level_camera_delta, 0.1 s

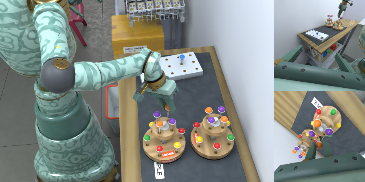R 58 894 744, 31 95 -10, -79 31 53, 22. L -274 897 1390, 71 35 -61, -69 22 -69, 110. Base. Camera 1095, -4 73 68, 100 6 0

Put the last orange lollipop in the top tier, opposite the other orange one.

R500502499500500500496 L500500500 B500500500
